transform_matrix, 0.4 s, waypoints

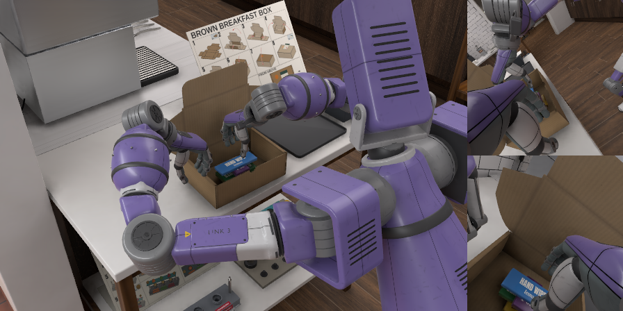R 526 60 971, 4 0 -100, 100 0 4, 46, tips 15 16 125, 21 78 125, 4 78 125, -13 78 122. L 475 225 992, 0 0 -100, 0 100 0, 36, tips 15 -21 124, 21 -72 125, 4 -73 125, -12 -73 121. Base. Camera -370 709 1783, 65 -46 -60, -59 -81 -2
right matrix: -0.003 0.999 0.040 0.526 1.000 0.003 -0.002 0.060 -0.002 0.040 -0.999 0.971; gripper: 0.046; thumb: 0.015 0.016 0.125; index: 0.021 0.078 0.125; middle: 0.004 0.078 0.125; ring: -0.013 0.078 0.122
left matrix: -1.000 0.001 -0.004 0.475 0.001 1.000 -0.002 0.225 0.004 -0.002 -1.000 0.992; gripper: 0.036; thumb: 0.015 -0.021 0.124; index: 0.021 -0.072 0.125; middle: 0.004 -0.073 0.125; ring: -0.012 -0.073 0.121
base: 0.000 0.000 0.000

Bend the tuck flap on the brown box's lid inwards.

right matrix: -0.001 0.982 0.188 0.520 1.000 0.001 0.001 0.041 0.000 0.188 -0.982 1.062; gripper: 0.031; thumb: 0.015 0.024 0.125; index: 0.021 0.071 0.125; middle: 0.004 0.070 0.125; ring: -0.013 0.071 0.122
